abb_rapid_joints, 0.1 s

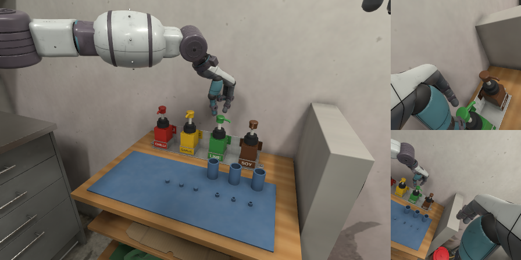R joints 130 70 -52 122 -88 108 -130, 521 -330 509, 0 0 -100, 100 0 0, 119, tips 21 -14 152, 30 130 154, 6 130 155. L joints 125 21 -98 71 82 -54 30, 934 -31 206, 0 -1 -100, -90 43 -1, 14, tips 21 -32 154, 23 -80 156, 9 -54 91. Torso joints 451. Camera 255 -270 472, 80 40 -44, 46 -89 2
T_ROB_R: MoveAbsJ [130.5,69.6,-52.1,121.9,-87.9,108.1,-129.9], vmax, fine, tool0;
T_ROB_R: g_MoveTo 119.0;
T_ROB_R: Set_thumb [21.3,-13.6,151.9];
T_ROB_R: Set_index [29.9,129.6,153.6];
T_ROB_R: Set_middle [5.8,130.3,154.5];
T_ROB_L: MoveAbsJ [124.9,21.3,-98.3,71.5,81.9,-54.2,30.3], vmax, fine, tool0;
T_ROB_L: g_MoveTo 14.2;
T_ROB_L: Set_thumb [21.3,-32.3,154.1];
T_ROB_L: Set_index [23.2,-80.1,155.5];
T_ROB_L: Set_middle [8.9,-53.6,91.2];
Set_torso [450.6];

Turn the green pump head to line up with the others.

T_ROB_R: MoveAbsJ [130.4,69.6,-52.2,121.9,-87.9,108.0,-130.0], vmax, fine, tool0;
T_ROB_R: Set_thumb [21.2,-13.5,151.9];
T_ROB_R: Set_index [30.0,129.5,153.6];
T_ROB_L: MoveAbsJ [126.3,20.0,-100.0,72.2,77.3,-56.9,41.4], vmax, fine, tool0;
T_ROB_L: g_MoveTo 22.7;
T_ROB_L: Set_thumb [21.0,-27.6,153.0];
T_ROB_L: Set_index [22.1,-88.7,154.8];
T_ROB_L: Set_middle [8.9,-53.9,92.8];
